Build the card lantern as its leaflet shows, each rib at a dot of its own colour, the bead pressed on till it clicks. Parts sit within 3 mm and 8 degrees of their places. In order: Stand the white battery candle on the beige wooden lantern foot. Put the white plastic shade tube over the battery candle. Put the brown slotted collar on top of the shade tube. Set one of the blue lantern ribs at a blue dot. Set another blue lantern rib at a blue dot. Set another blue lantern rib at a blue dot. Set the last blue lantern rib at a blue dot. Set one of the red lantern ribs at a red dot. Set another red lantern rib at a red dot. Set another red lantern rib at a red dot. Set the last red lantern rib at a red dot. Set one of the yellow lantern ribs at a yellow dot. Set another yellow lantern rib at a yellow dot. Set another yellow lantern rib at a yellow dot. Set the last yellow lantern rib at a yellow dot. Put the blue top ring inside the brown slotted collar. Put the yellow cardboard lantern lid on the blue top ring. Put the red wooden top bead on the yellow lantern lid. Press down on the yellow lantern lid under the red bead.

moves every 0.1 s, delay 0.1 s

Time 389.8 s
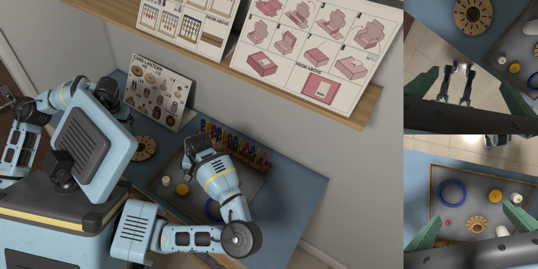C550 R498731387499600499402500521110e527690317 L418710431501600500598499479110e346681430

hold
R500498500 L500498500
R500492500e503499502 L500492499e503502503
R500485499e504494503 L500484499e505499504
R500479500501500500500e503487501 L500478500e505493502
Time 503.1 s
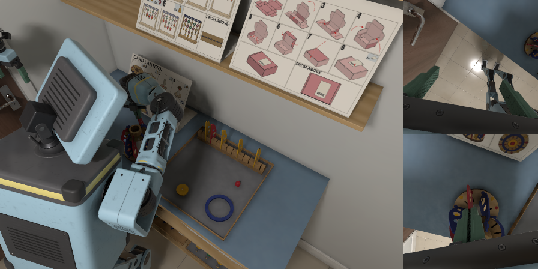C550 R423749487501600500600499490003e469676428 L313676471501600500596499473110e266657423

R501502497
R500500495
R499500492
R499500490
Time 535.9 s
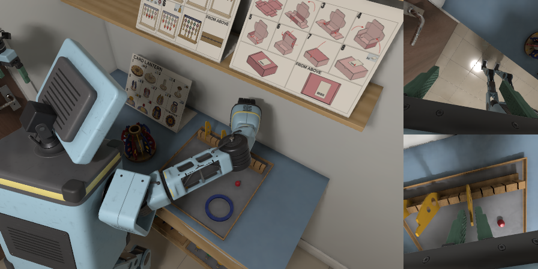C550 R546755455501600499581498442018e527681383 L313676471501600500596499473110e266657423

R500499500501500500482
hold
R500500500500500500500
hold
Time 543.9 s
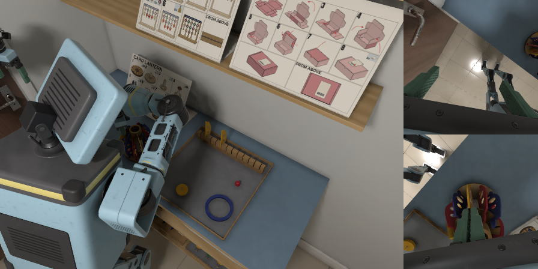C550 R409750462500600500459500591003e475677426 L313676471501600500596499473110e266657423

R503503501
R501506500
R501508500
R500509500
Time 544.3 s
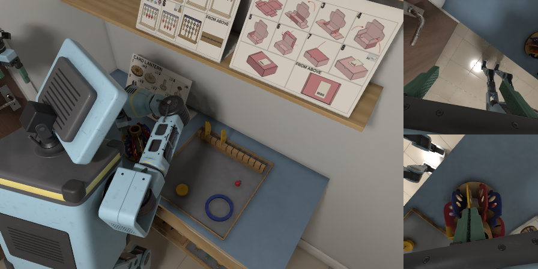C550 R409753462500600500459500591003e476679426 L313676471501600500596499473110e266657423

R500508500
R500505500
hold
hold
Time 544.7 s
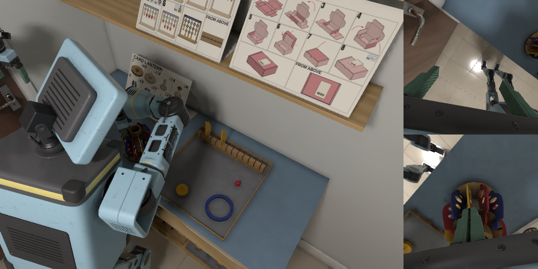C550 R409754462500600500459500591003e475680427 L313676471501600500596499473110e266657423

hold
R500503500500500500510
hold
hold
hold
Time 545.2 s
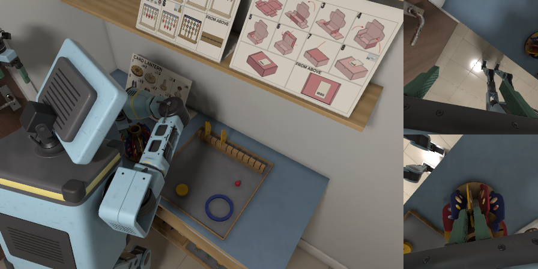C550 R409755462500600500459500591013e475680427 L313676471501600500596499473110e266657423

hold
hold
R500489500
R502478500500501500505
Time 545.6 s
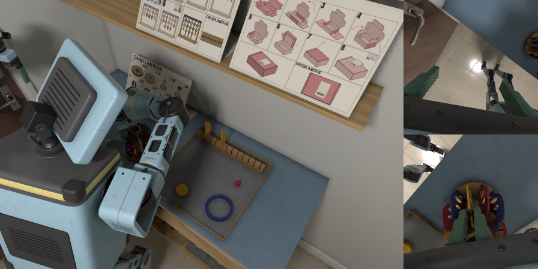C550 R409753462500600500459500591013e476679427 L313676471501600500596499473110e266657423

R509470500500505500500
R518471500500511500500
R530481502500519500500e522485489
R541494502499526500500e528490486
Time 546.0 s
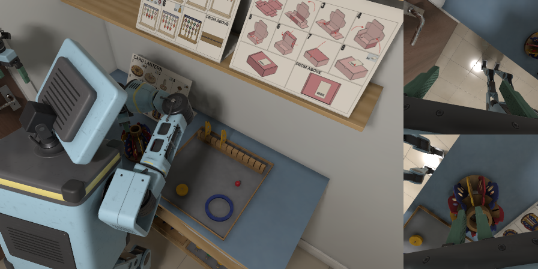C550 R417742463500600500475500597018e482672423 L313676471501600500596499473110e266657423

R546500503500529500500
R547501502500530500500
R547502502499530500500
R546501502500530500500
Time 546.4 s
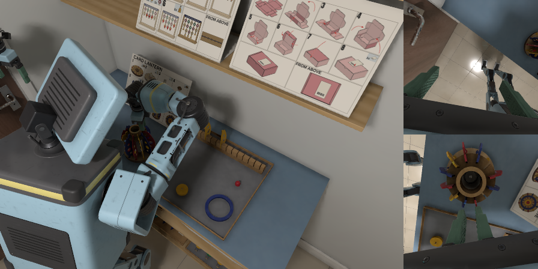C550 R437742464500600500520500598018e496671416 L313676471501600500596499473110e266657423

R546501502500530500500
R546501502500529500500e523497481
R547501502500529500500
R547501502500530500500
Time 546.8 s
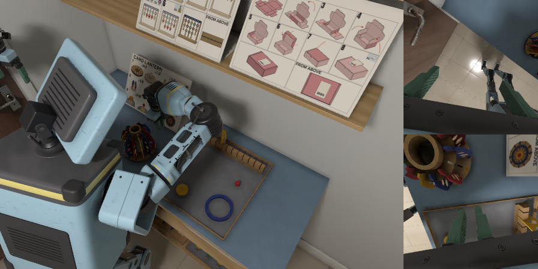C550 R457743465500600501561500580018e507671407 L313676471501600500596499473110e266657423

R546501502499530500500
R546500503500529500500
R546501503500529500500
R547501502500530500500
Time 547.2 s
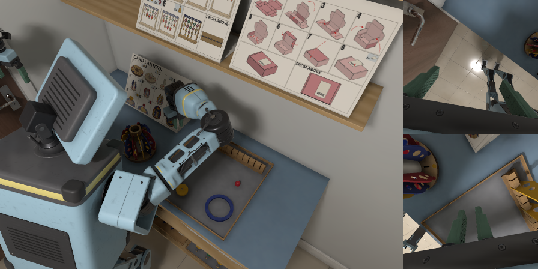C550 R478743466500600500589500545018e515672400 L313676471501600500596499473110e266657423

R546501501500530500500e511501487
R546501502500529500500e509499488
R546501502500529500500
R546501502500530500500
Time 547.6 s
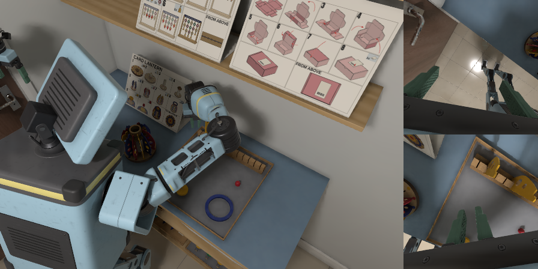C550 R498743467500600501600500501018e519673394 L313676471501600500596499473110e266657423

R546501502499530500500
R546502502499529500500
R544502502500529500500
R541503502500527500500
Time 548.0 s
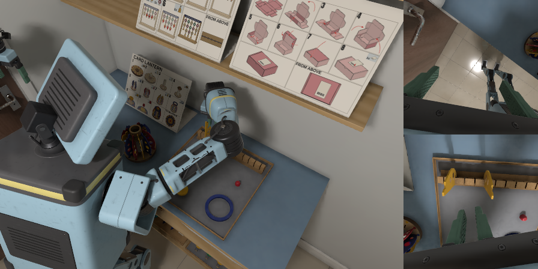C550 R518744468500600500590500457018e521675392 L313676471501600500596499473110e266657423

R528508501500518499500
R515514500499508498500
R505510500499503499500
R501503500
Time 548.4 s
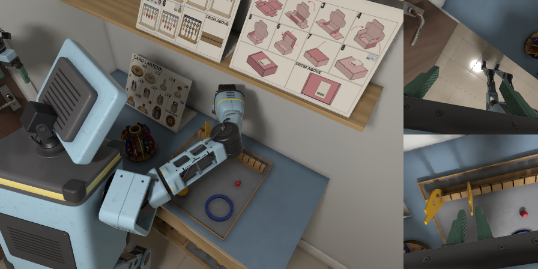C550 R526748469501600499581499442018e521678393 L313676471501600500596499473110e266657423

hold
hold
R500507501
R500514501
R500517501
